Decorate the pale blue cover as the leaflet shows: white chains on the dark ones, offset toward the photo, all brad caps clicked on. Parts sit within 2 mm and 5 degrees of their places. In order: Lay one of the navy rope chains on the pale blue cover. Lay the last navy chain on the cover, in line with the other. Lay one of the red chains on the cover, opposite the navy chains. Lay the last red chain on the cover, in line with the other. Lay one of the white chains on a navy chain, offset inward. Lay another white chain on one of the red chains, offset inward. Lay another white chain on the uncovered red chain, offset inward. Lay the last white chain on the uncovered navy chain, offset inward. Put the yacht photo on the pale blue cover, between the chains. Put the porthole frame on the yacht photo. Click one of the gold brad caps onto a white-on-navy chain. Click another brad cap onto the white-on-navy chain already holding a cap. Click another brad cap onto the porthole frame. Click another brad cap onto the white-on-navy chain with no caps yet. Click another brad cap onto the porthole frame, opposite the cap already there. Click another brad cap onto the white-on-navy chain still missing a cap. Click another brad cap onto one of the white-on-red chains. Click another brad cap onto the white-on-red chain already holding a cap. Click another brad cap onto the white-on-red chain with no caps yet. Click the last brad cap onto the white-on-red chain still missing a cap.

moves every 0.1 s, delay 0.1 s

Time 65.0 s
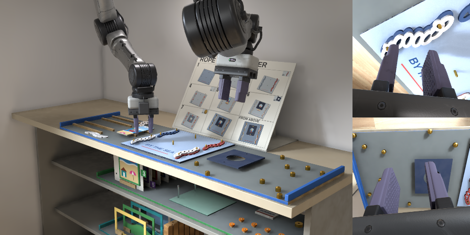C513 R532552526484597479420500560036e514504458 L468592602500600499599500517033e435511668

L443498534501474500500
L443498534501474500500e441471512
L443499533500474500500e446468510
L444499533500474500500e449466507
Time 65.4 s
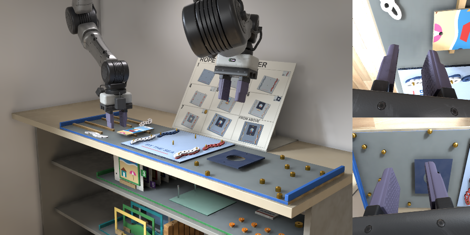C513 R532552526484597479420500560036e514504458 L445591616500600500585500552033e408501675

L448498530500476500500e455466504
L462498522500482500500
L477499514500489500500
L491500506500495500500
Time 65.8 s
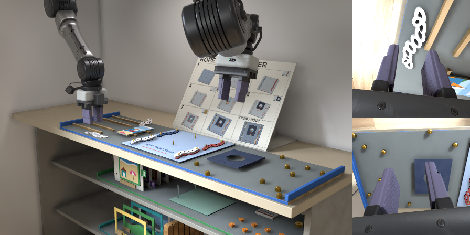C513 R532552526484597479420500560036e514504458 L425590628500600500564500577033e390488677

hold
hold
hold
hold
L504503497
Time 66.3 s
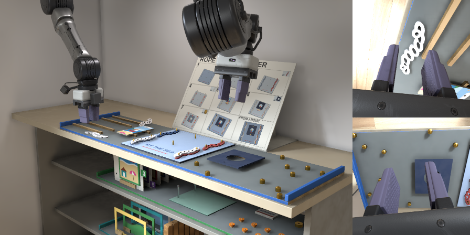C513 R532552526484597479420500560036e514504458 L422590630500600500560500580033e388487677

L509506493
L517510487
L522512484
L522513484500501500500
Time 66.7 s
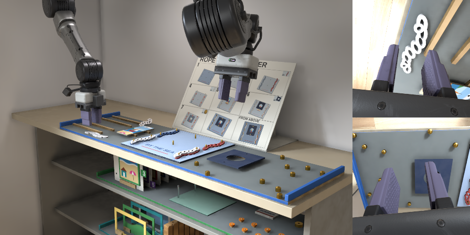C513 R532552526484597479420500560036e514504458 L427593626500600500561500580033e393493675

L517513487
L509514492
L504514497
L501511500
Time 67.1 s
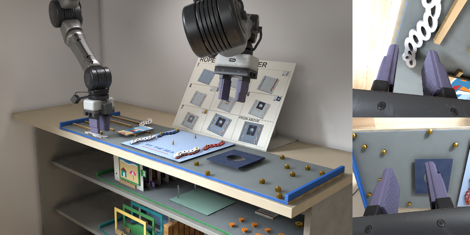C513 R532552526484597479420500560036e514504458 L433598622500600500561500579033e397498672

L500508500
hold
hold
hold
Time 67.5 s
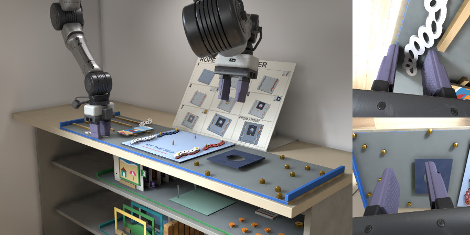C513 R532552526484597479420500560036e514504458 L433602621500600500561500579033e398500671

L500500501500500500467
hold
hold
hold
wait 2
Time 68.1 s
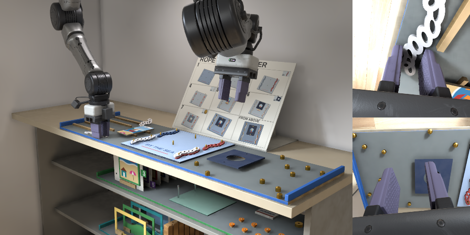C513 R532552526484597479420500560036e514504458 L433601622500600500561500579023e398500671

hold
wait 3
L500494500
L501487499500499500500
L507481498500497500500e500495506
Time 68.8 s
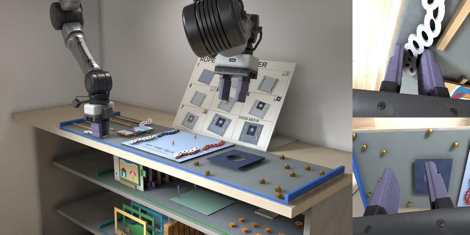C513 R532552526484597479420500560036e514504458 L433600622500600500561500579022e398500671

L517480496500493500500e505498505
L536486491500485500500
L551494485500477500500
L562499482500473500500
